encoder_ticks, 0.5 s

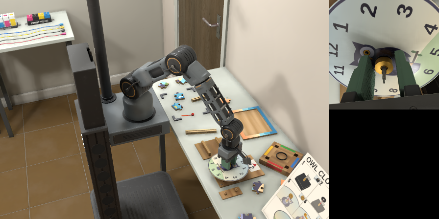R joints 54 44 97 0 39 -170, 348 -391 66, 0 0 -100, -90 -44 0, 30. Torso joints 527. Base. Camera -225 -1431 1265, 22 76 -61, 95 -30 -3
2658,2550,3146,2045,2494,117,30,527,0,0,2048

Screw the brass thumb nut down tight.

2658,2551,3144,2045,2497,664,17,527,0,0,2048
